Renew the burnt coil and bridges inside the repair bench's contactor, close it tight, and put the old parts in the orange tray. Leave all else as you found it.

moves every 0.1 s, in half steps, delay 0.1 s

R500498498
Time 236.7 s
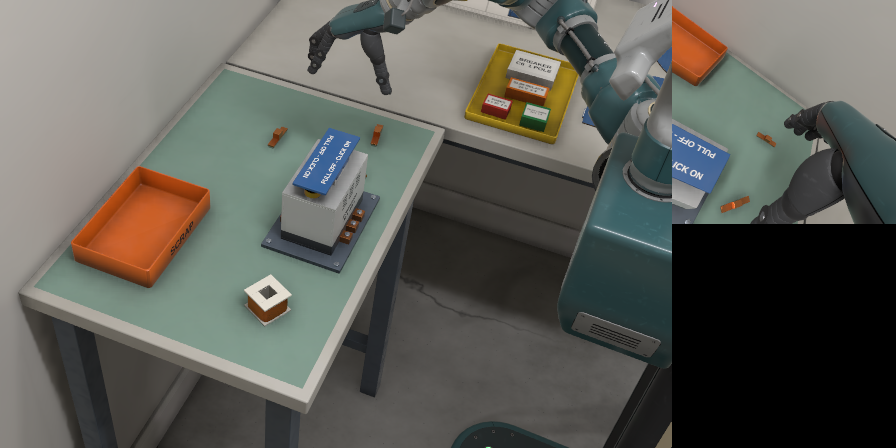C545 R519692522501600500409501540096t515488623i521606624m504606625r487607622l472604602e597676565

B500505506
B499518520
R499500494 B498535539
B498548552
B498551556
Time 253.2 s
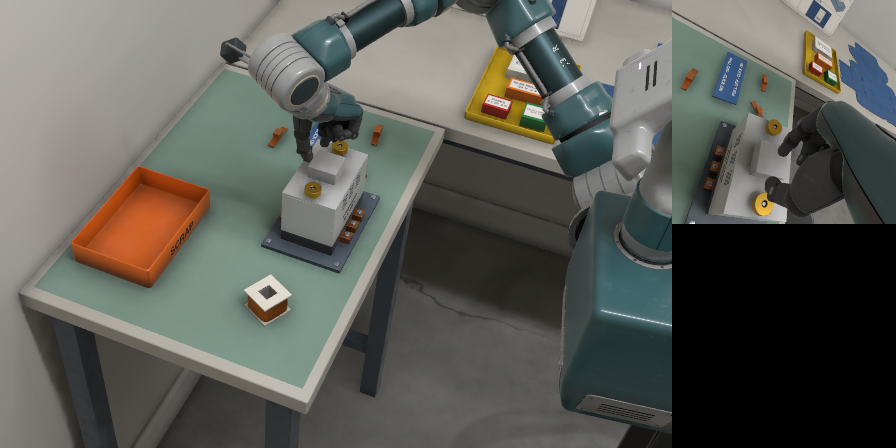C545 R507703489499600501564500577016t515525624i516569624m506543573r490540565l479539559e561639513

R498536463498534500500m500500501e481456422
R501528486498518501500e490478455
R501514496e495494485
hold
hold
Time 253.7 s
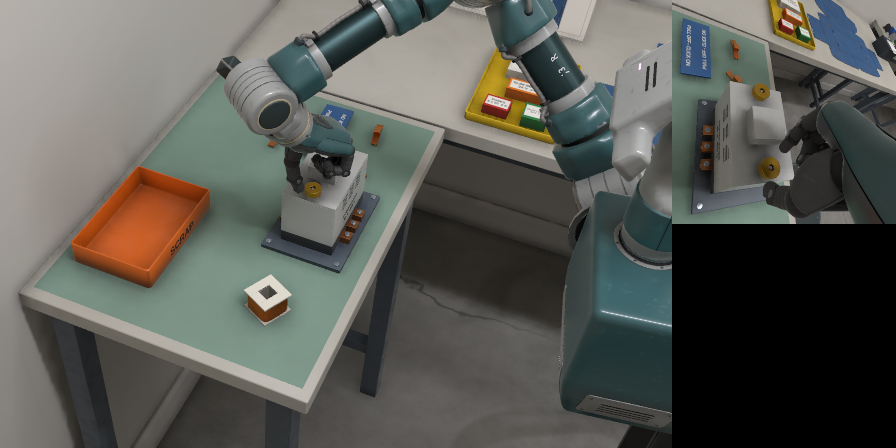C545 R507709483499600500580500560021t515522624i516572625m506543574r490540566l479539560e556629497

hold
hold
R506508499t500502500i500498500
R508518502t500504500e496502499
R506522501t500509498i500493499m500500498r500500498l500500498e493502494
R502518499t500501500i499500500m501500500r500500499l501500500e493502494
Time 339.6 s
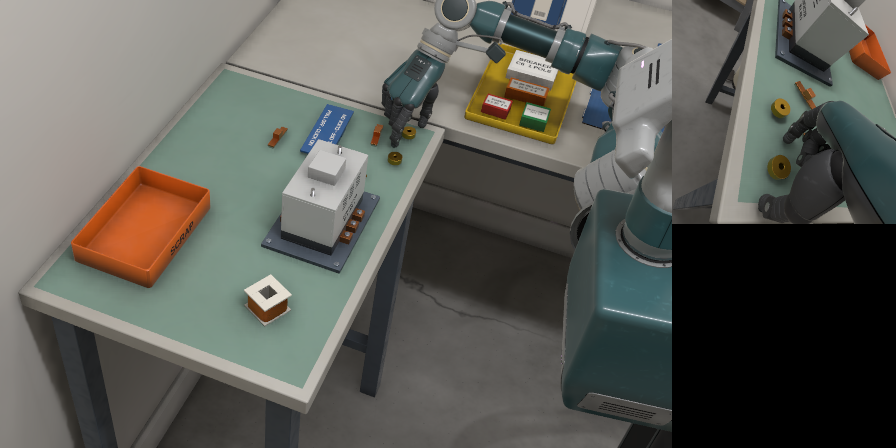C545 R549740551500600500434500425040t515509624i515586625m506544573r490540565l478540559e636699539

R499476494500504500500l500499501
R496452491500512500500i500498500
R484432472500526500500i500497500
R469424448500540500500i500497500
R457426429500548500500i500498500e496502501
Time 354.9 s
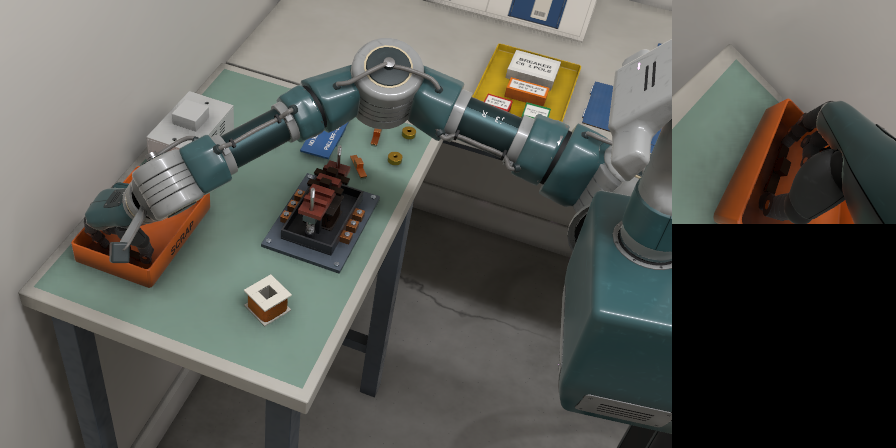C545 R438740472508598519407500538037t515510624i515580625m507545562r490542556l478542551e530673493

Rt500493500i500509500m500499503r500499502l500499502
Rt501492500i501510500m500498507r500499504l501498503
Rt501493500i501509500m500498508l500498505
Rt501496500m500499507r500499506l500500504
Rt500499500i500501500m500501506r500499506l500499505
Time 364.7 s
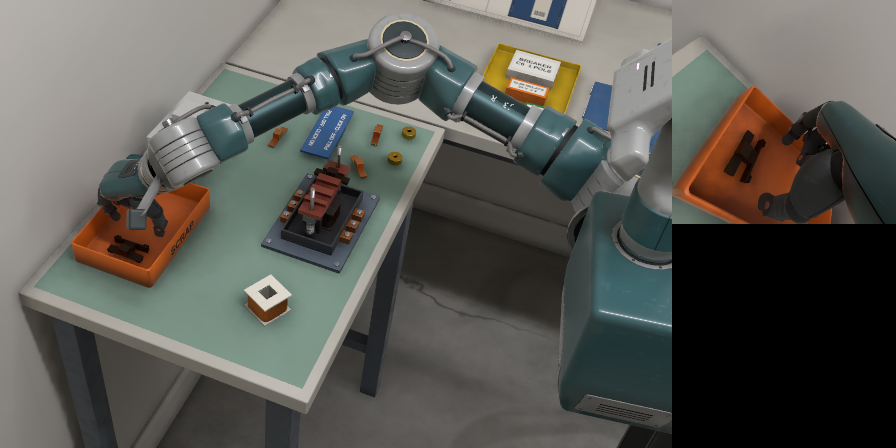C545 R444730479508598519407500537041t515508625i515585626m507543574r490540565l479539559e536667502

R592452527i500501500e563464566
R598462531e569472567
R601468532
R604474530
R604480530
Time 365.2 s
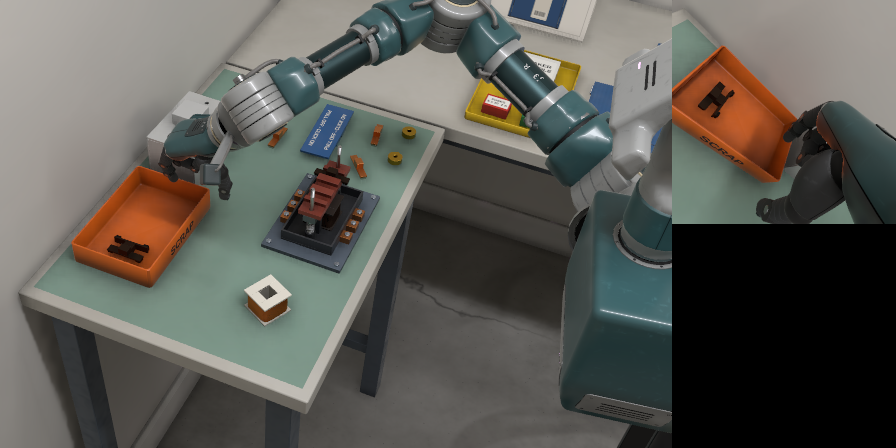C545 R468717487507598519407499537046t515505624i515588626m507543574r490540566l479539560e554657519

R605484533e584498556
R605488533500498498500e588504553
R606492531e589514549
R604500530e590526547
R601508532e593534544
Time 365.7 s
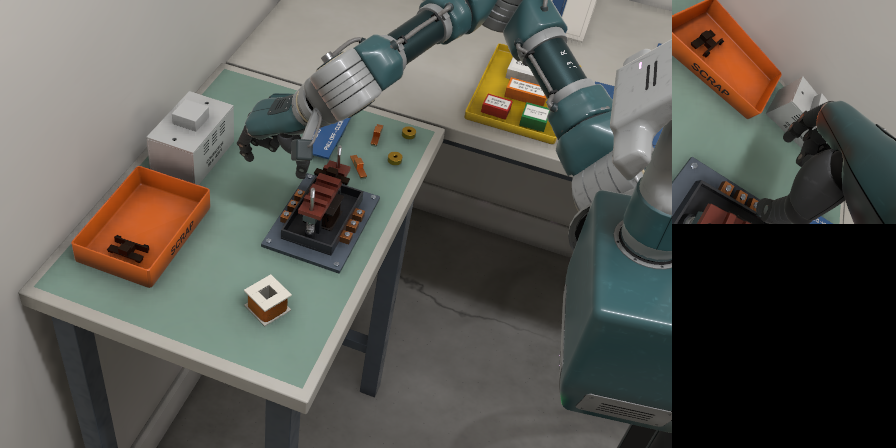C545 R495713495507598519407499536046t515505624i515588626m507543574r490540566l479539560e576658534

R586518526
R560530518
R533538508
R514542501
R504534499
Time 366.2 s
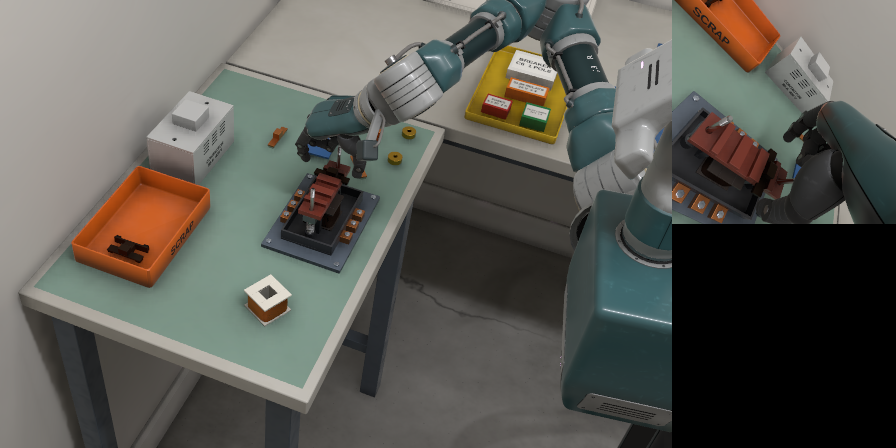C545 R514719501507598519407500536046t515505624i515588626m507543574r490540566l479539560e593666541

R500518498
R500504498
hold
hold
Rt500505500i500496500
R500496498t500510500i500490500
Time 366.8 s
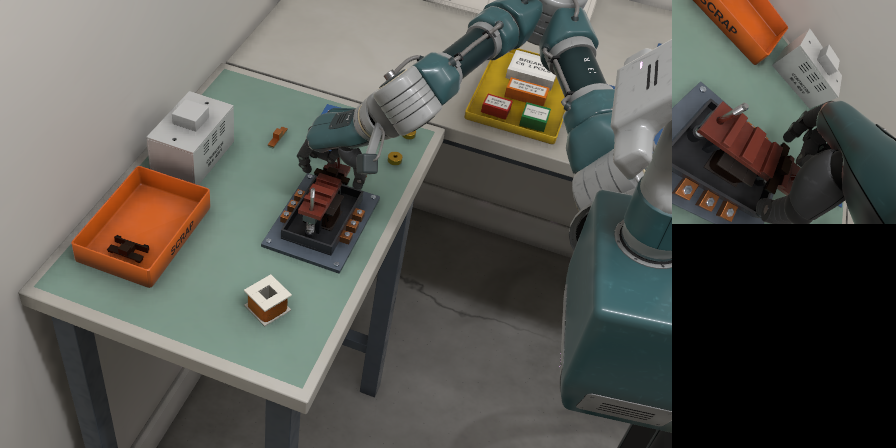C545 R514723501508598519407500536046t515505624i515588626m507543574r490540566l479539560e593668542

Rt500511500i500489500
Rt500511500i500489500
Rt500499500i500498500
Rt501504499i501494499m500500498r500500498l500500499
Rt501510499i501489499m500500497r500500497l501500497
Rt501513499i501489499m500500497r500500497
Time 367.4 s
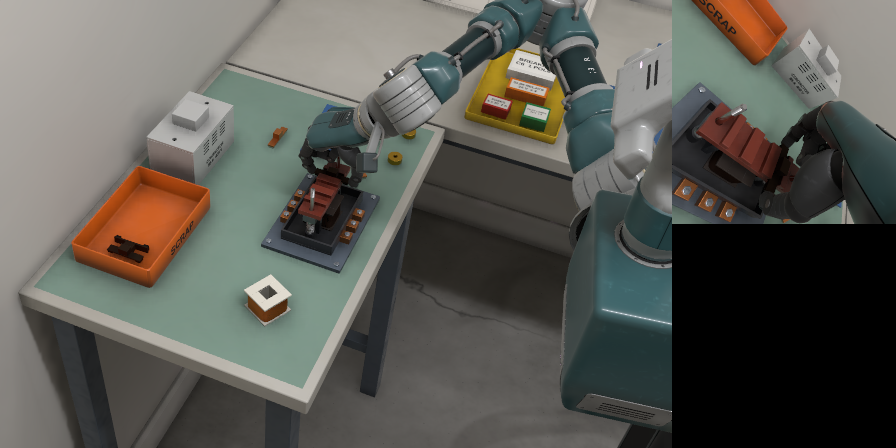C545 R514723501508598519407500536035t515511625i515579626m507544574r490540566l478539560e593668542

R502498499t500515498i501487498m500500497r500500497l501501497
R502492499t500515498i501486498m500500497r500500497l501501497
R502472499m500500497r500500497
R499452496m500500497r500500497l500500498
R481448492
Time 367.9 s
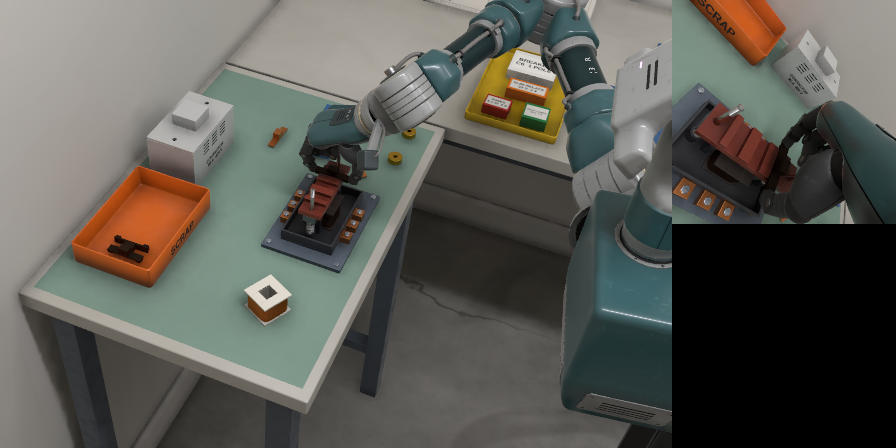C545 R514721501508598519407500536033t515513624i515579625m507544569r490540561l479540555e593667542

R460456487m500500497r500501497l500500498e469466485
R431470480e443456472
R407482475m500500497l500501498
R398498472
R396506472m500501498r499501499l500501499
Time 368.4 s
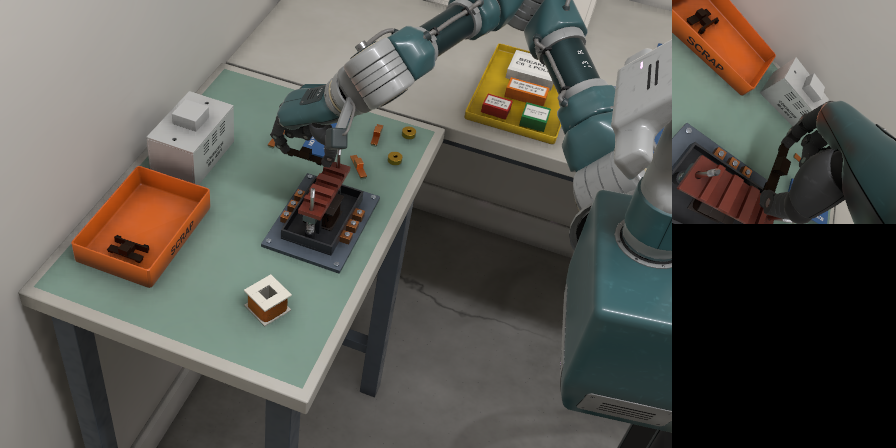C545 R501711498508598519407501536033t515513624i515579625m507544565r490541557l479540552e582658536

R398510472
R398516472e418496448
R399522475r500502499l500501500
R399528475
R401536475
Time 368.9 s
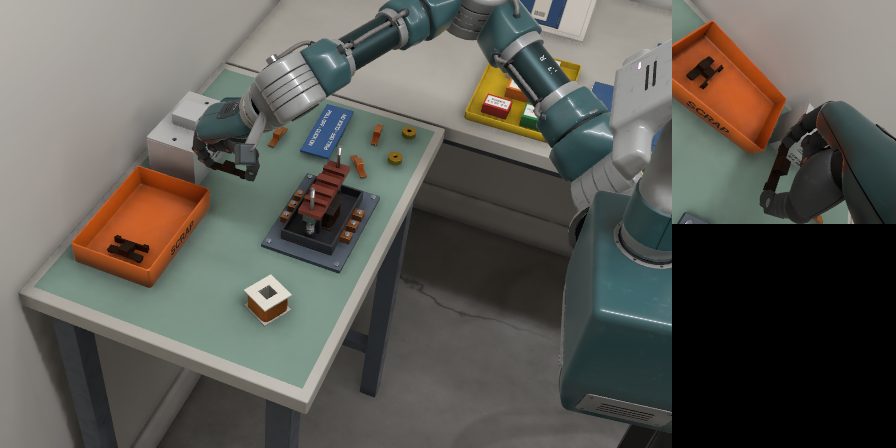C545 R473715492509598519407501536034t515513624i515579625m507545563r490542556l478541551e559656523

R405544474e426530440
R413554476e432536439
R422562480e439544443
R443570487e453548456
R465568492
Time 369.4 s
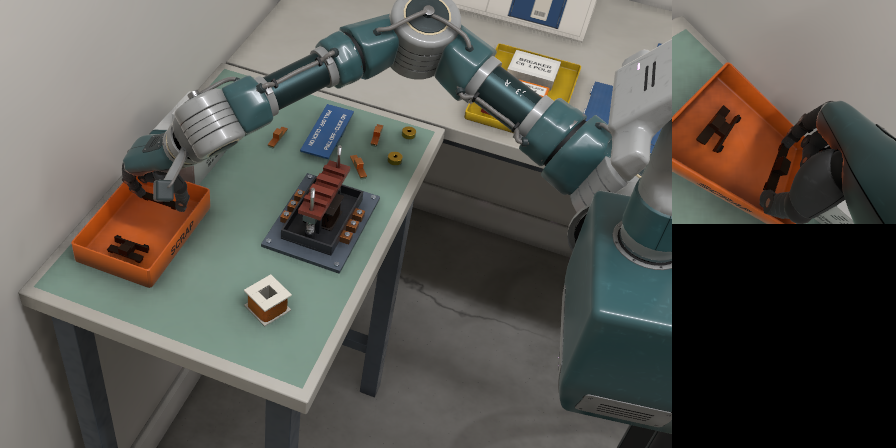C545 R448728486509598519407501536034t515513624i515579625m507545563r490543556l478542551e540665508

R486554497
R499534498
R502516499
R502506499500502500500
hold
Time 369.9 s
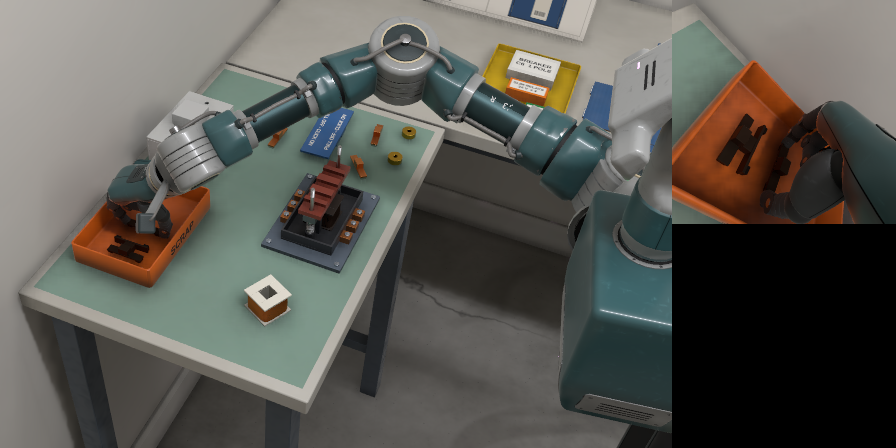C545 R444740485508598519407500536034t515513624i514579625m507545563r490543556l478542551e536671504

hold
R500500498500500500500
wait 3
R502498499
hold
hold
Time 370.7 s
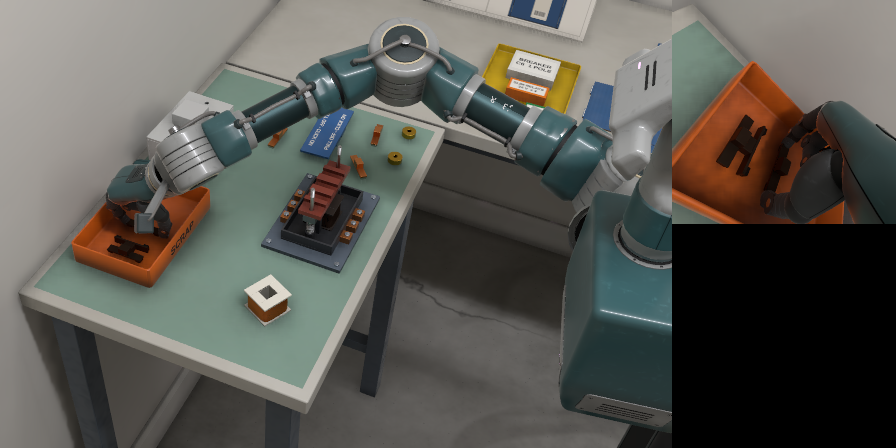C545 R443740485508598519407500537034t514513624i514579625m507545563r490543556l478542551e536672504

hold
Rt501513499
R502500499t501506500i501493500
R502504499t500499500i500501500
hold
Rt500499500i500502500
R502504499t500498500i500502500
Rt500497500i500504500
Rt500492500i500509500m500499505r500499502l500500502
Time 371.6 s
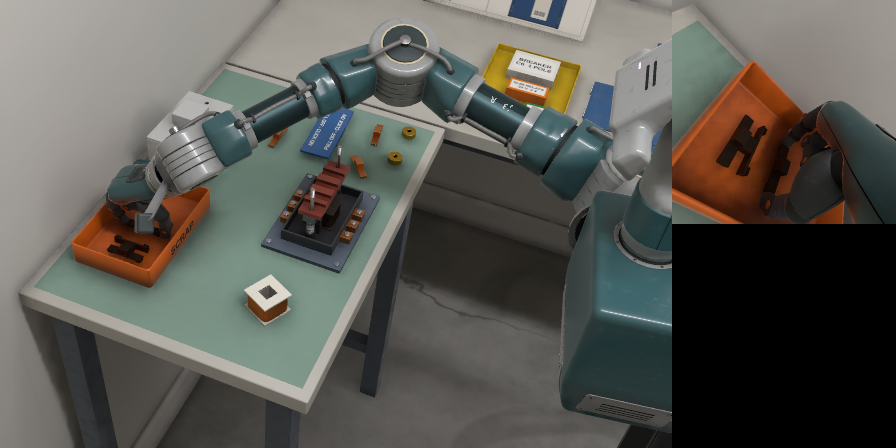C545 R443740485508598519407500537037t514511624i514580625m507545563r490543556l478542551e536672504

Rt501492500i501510500m500499506r500498506l501498505
Rt501493500i501508500m500500506r500499504l500499503
Rt502496500m500500506r500497504l501498505
Rt501500500i501500500m500500506r500499506l501499505
R502502499t501506500i500496500m500500503r500499505l501499504
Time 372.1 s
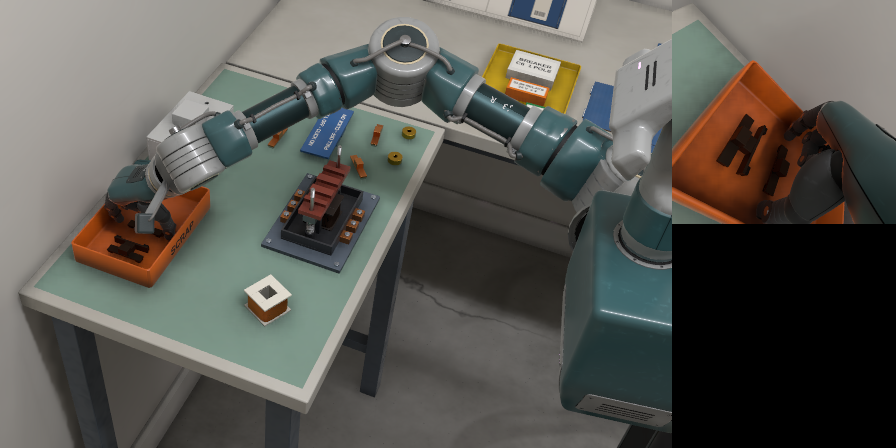C545 R443740485508598519407500537049t514503624i515591626m507544570r490541561l478540556e536672504

R502486499t501512500i501490500m500500498r500501500l500500499
R504462499t501516500i501486500r500500497l501500497
R515434499t500498500i500501500m500500502r500500501l500500501
R534418502r500500502l500500502
R556416505r500500502e539448534
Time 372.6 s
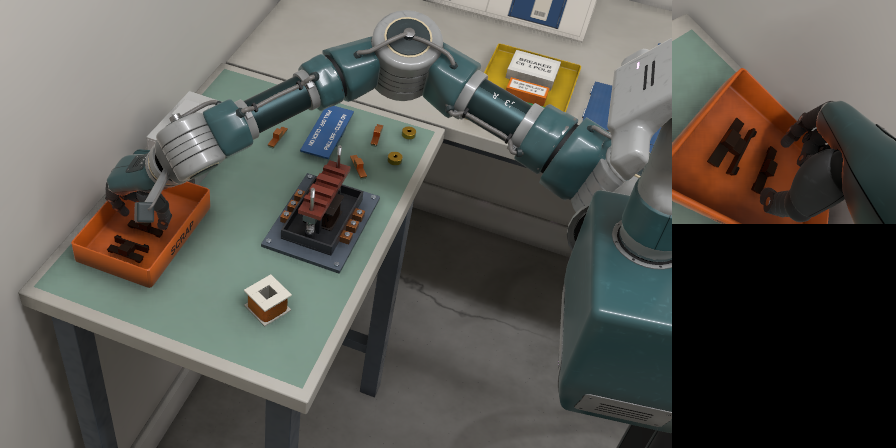C545 R444733485508598519407500537032t515514624i516581626m507544572r490540563l479539557e537669505

R574424509r500500501
R586438510
R592448509
R599458508e564474550
R603464509e569478549
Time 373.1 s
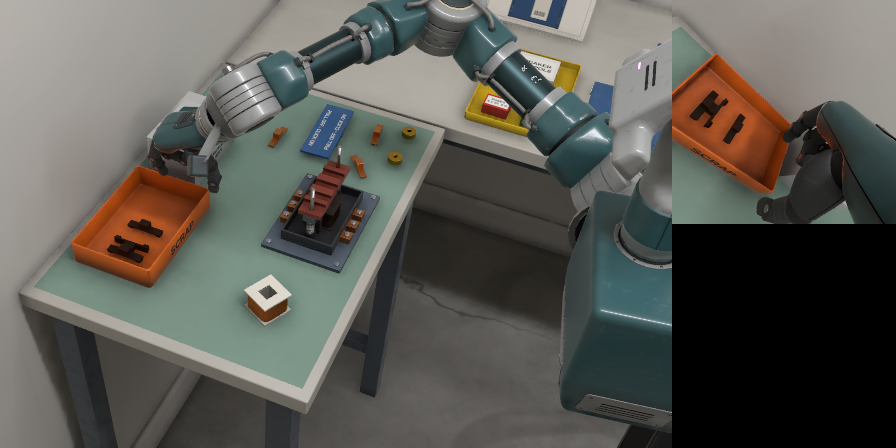C545 R463715487507598519407500537045t515506624i515587626m507544575r490540566l478539559e552657517

R604472512e571486547
R604480512500500498500
R606490510
R606498510
R600512511e569518539
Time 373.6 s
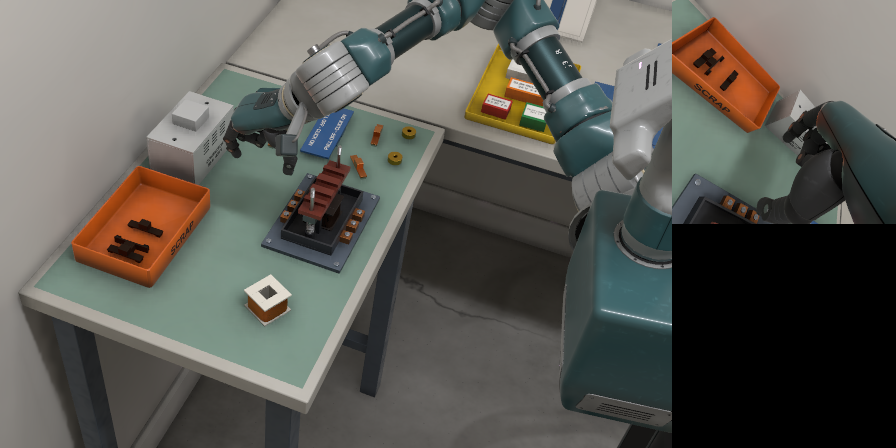C545 R491708490507598519407500537045t515506624i515587626m507544575r490540566l478539559e571654530

R590528509e562522533
R567540505
R536540502
R515530499
R505514497
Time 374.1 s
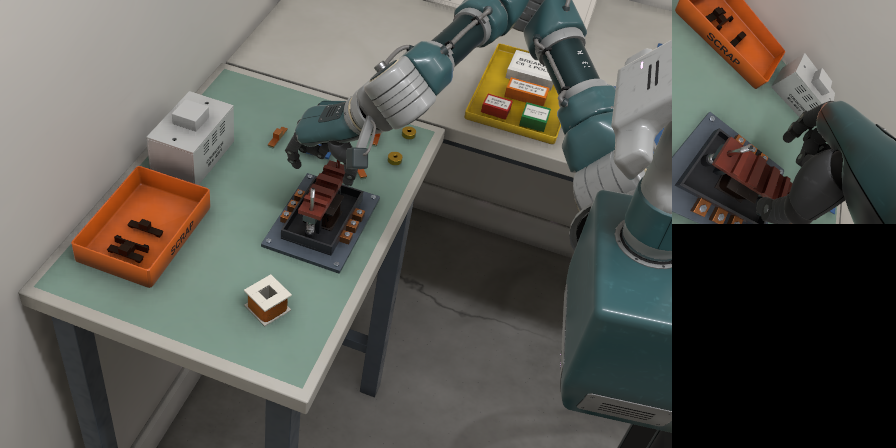C545 R510715493507598519407500537045t515506624i515587626m507544575r490540566l478539559e584660537

hold
hold
R500500498t500501500
R500512498t500506500i500496500
R500524498
R500530498t500505500i500496500
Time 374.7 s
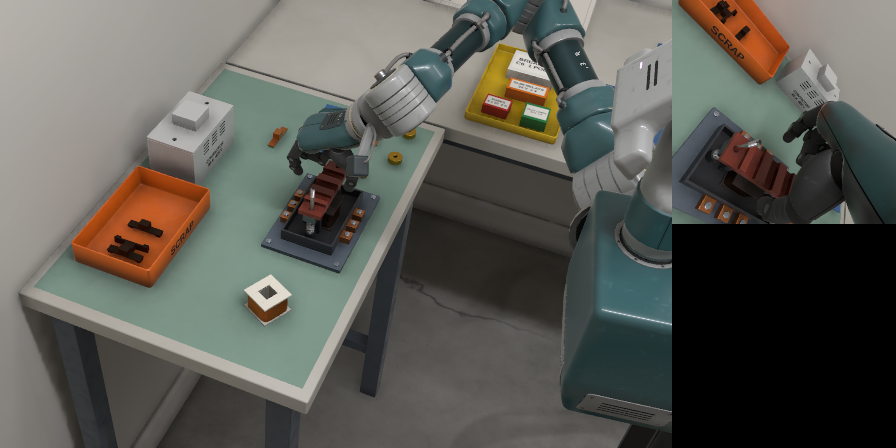C545 R511718493508598519407500537043t515507624i515587626m507544575r490540566l478539559e584661538

R500528498t500504500i500496500
R502516499i500495500
R502504499i500497500m500500499
Rt500507499i500493499m500500497r500500498l501500498
Rt501500500i500498500m499500500r500501500l501500500
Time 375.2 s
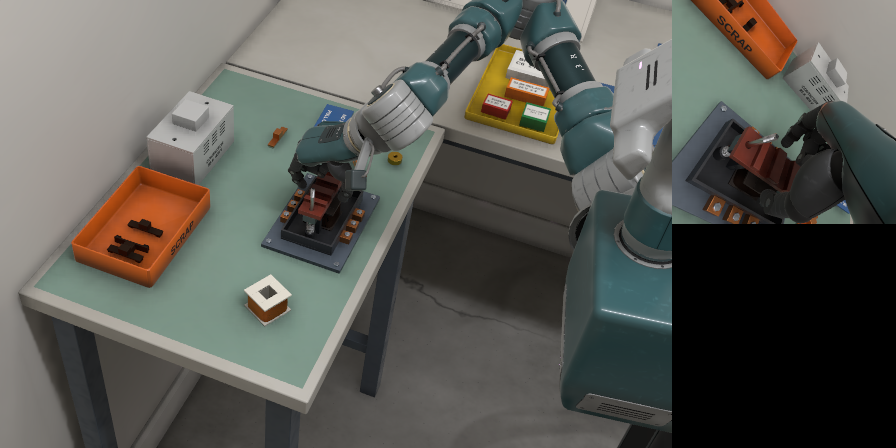C545 R511723493508598519407500537033t515514624i515580626m507544575r490540566l478539559e583663538

Rt500505500i500494500m499500500r500500499
Rt500502500i500497500m500500501r500500501l500500501
Rt500509500i500491500
Rt500511500i500488500
Rt500510500i500489500
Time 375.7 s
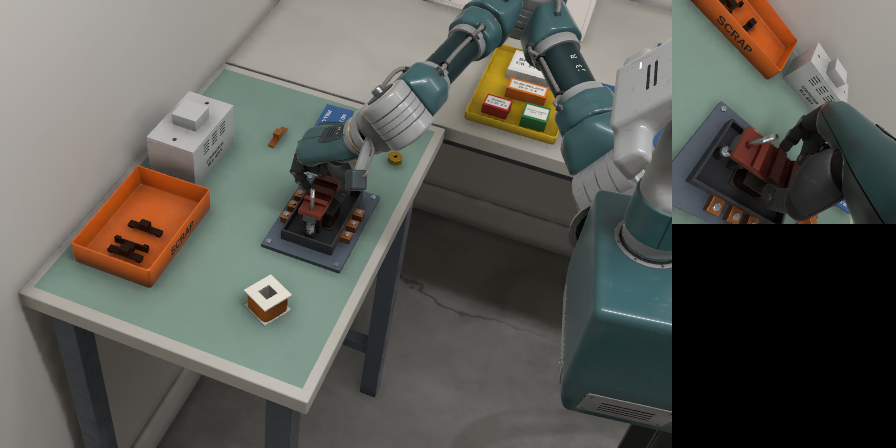C545 R511723493508598519407500537023t515520624i515572625m506544574r490540566l479539559e583663538

Rt500502500i500496499
Rt501509497i502490496m500500498r500500498l500500498
Rt502517495i503483494m500500497r500500497
Rt502518495m500500497r500500497l501500497
Rt501519495i502483495m500500497r500500497
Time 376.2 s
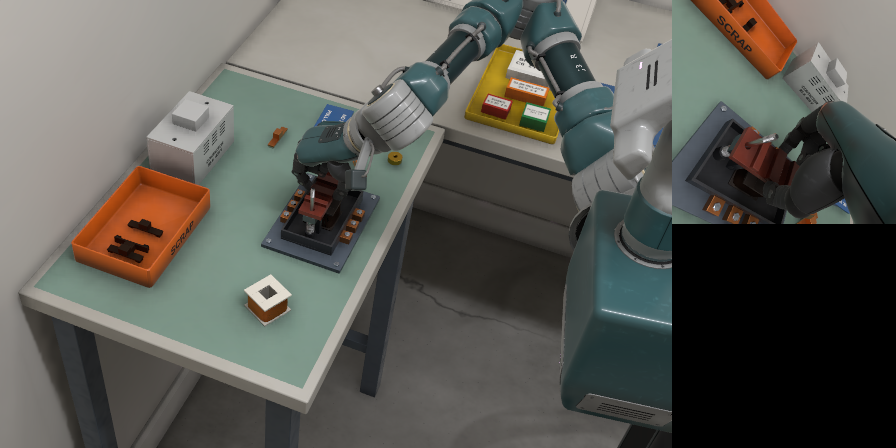C545 R511723493508598519407500537018t515522624i516568625m507544572r490540564l479539558e583663538

Rm500500497r500500497l501501498
Ri502482495m500500497r500500497l500500498
Rm500500497r500500497l500500498
hold
R500498498m500500497r500501497l500501498
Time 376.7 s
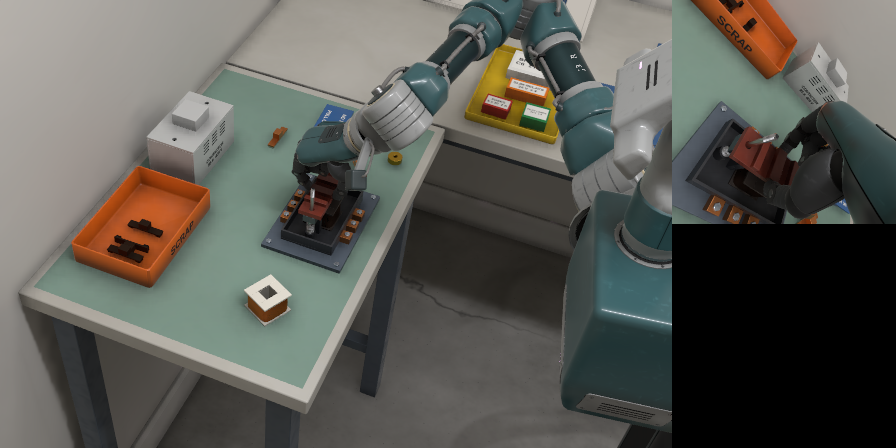C545 R511723493508598519407500537018t515523624i515568625m507544567r490540559l479540554e583663538

R500496498
R500490498
R503470497m500501498r499501499l500501498
R503450497e511480496
R502438499e513474495
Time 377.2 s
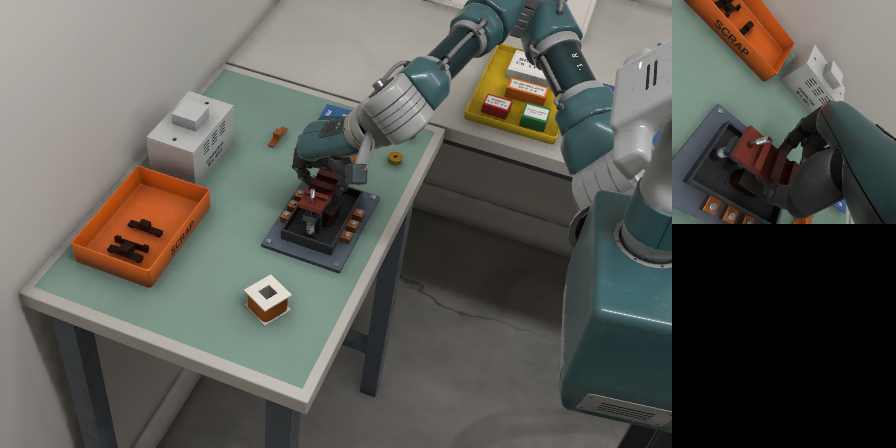C545 R511719493508598519407500537018t515523624i515568625m507544564r490541557l478541551e583663538

R500434498r500502499
R500436498
R498446500
R484472507
R468502513
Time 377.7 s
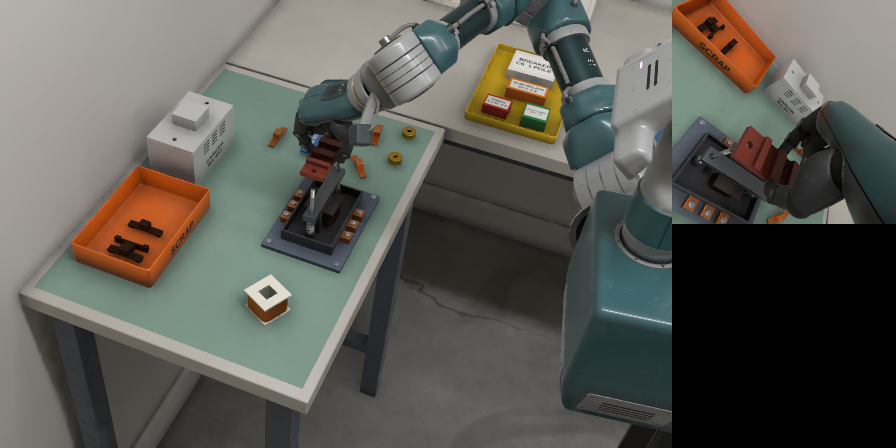C545 R510704493508598519407500537018t515523624i515568625m507545563r490543556l478542551e586657537

R449536523
R437558531
R433574532e468522497
R436578530e466522494
R440582529e464528494
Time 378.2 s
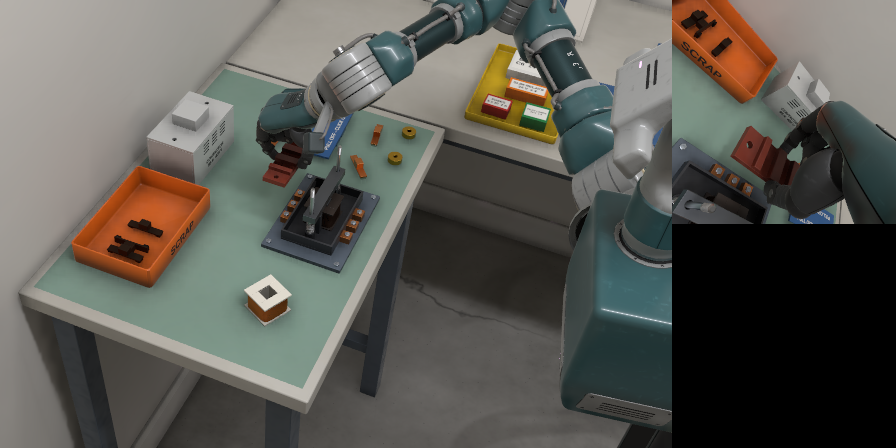C545 R495717501509598519407501537018t515523624i515568625m507545563r490543556l478542551e579660536

R444582528e463532493
R456578523e468530495
R468568515
R484550507
R496534499
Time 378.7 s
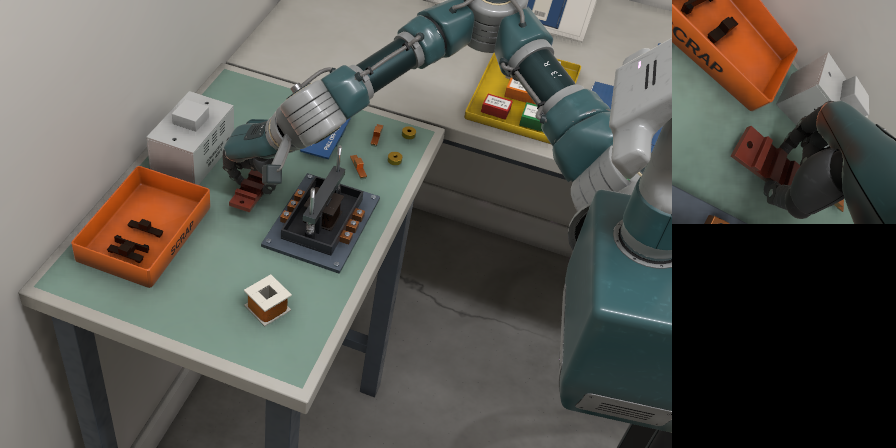C545 R483737507509598519407501537018t515523624i515568625m507545563r490543556l478542551e570667534

R501516496
hold
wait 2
Rt501509498i501491498
R502500499t499500500i500499500
Rt500499500i500501500
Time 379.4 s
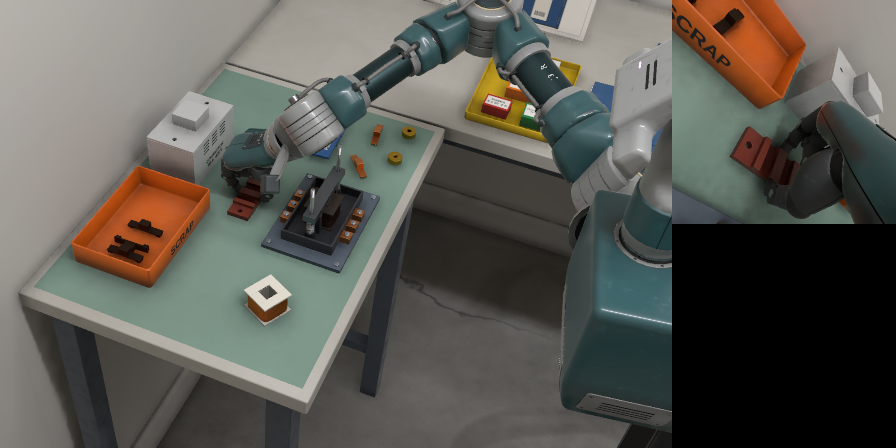C545 R483740507508598519407500537019t515523624i515569625m507545563r490543556l478542551e569669534

Rt500499500i500502500
R500498498t500499500i500502500
Rt500498500i500502500
Rt500494500i500506500m500499504r500498504l500499503
Rt500495500m500498507r500499504
Rm500498507r500498507l501498506
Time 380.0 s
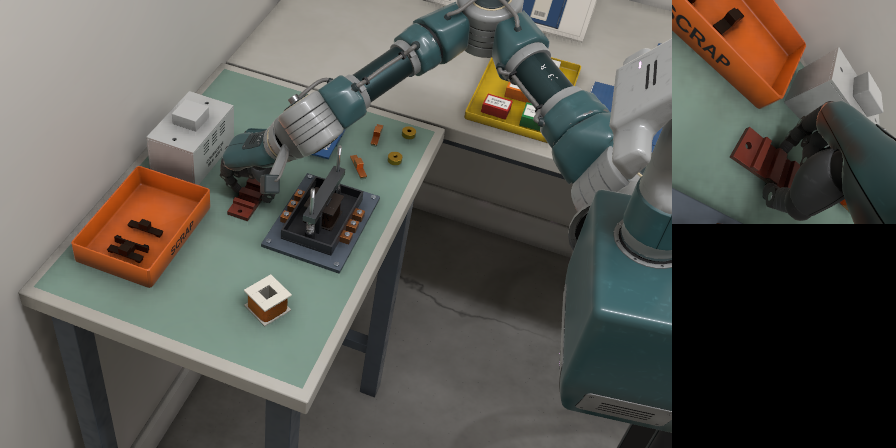C545 R483740507508598519407500537025t515519624i515573625m507544564r490542557l478541551e569669534

Rm500500506l500499504
Ri500501500m500501504r500500503l500500502
Rm500501503r500500502l500500502
R503484497r500500502
R505460497
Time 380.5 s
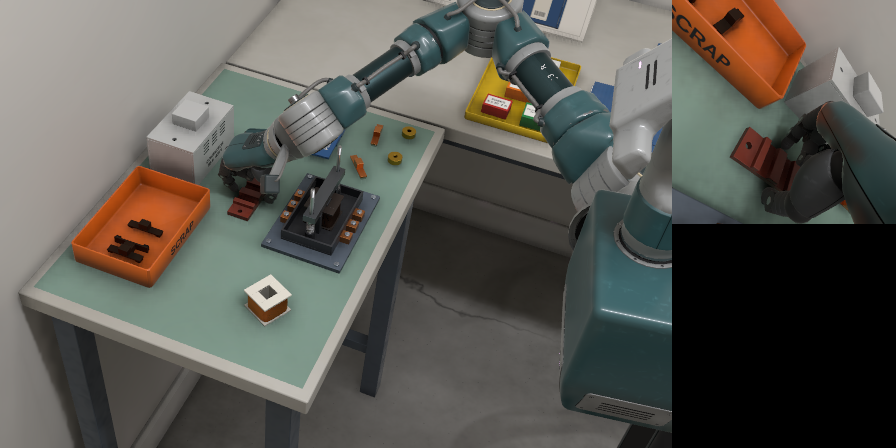C545 R483740507508598519407500537030t515515624i515578625m507544573r490541564l478540557e569669534

R521438490r500500502l501500501
R546426480l501500501e535470508
R568428471
R582438464
R589454463
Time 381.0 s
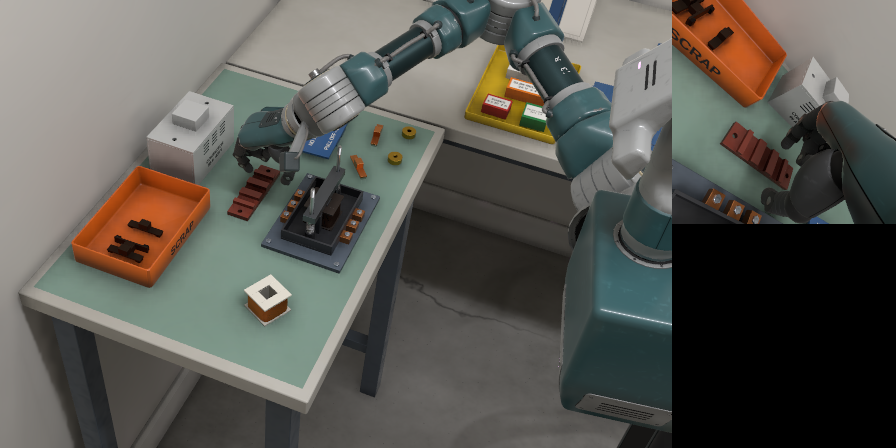C545 R491725504507598519407500537030t515515624i515578625m507544574r490541566l479539559e576664536

R589470463e546494515
R573492468e533498510
R549514476
R525532487
R512540494
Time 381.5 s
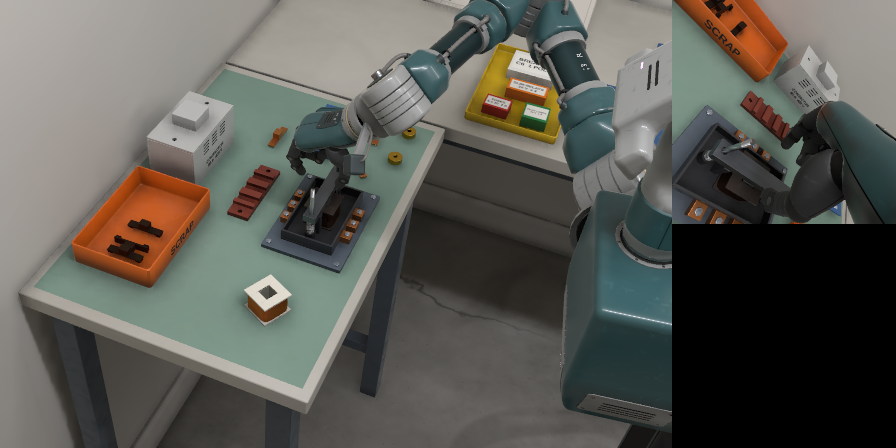C545 R510720495507598519407500537030t515515624i515578625m507544574r490541566l479539559e586663539

R505532497
R502516499
hold
hold
hold
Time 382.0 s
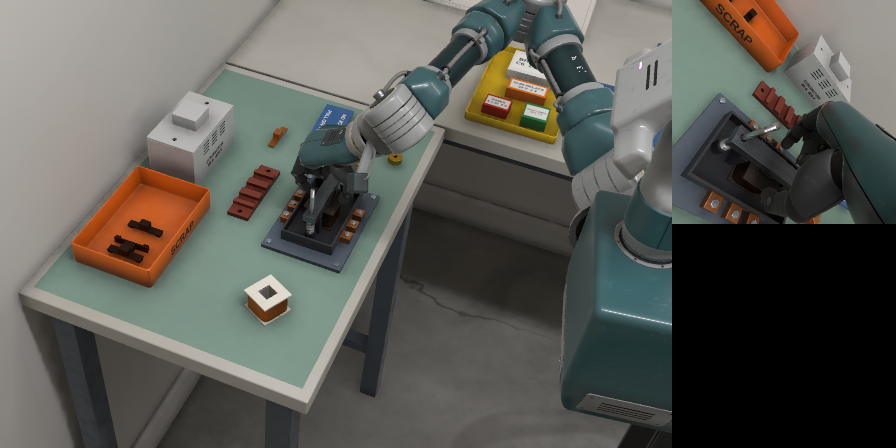C545 R512726495508598519407500537030t515515624i515578625m507544574r490541566l479539559e585666539

Rt500505500i500495500
R499498496
Ri500495500
Rt500504500i500495500
R502498499i500495500
Rt500503500i500495500
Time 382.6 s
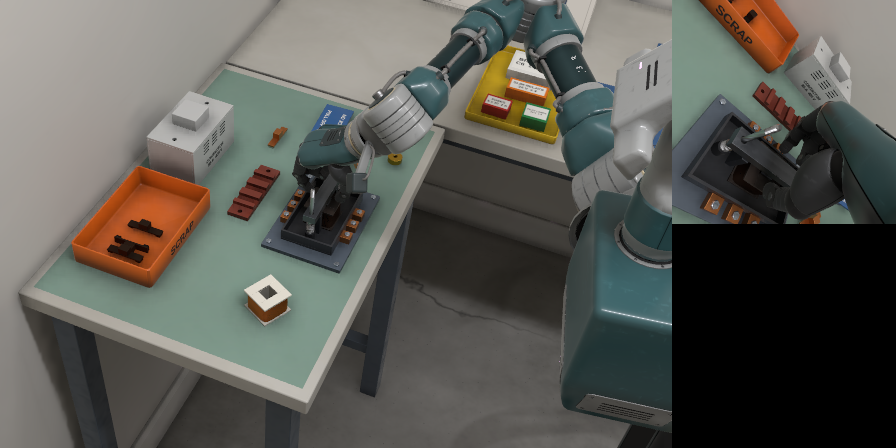C545 R511726495508598519407500537021t515521624i515571625m507544574r490541566l479539559e585665539

Rt500504500i500495500
Rt500504500i500495500
Rt500504500i500495500
Rt500504500i500495500
Rt500504500i500495500
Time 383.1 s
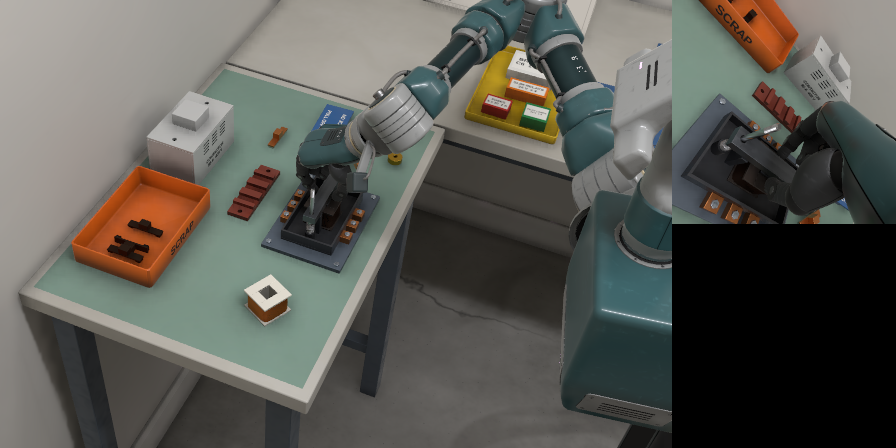C545 R511726495508598519407500537012t515526624i515563626m507544574r490541566l479539559e585665539

Rt500504500i501494500
Rt500504500i500499500
Ri501495498r500500499
Rt501508497i502490496m500500498r500500497l500500498
Rt501513496i502484495m500500497
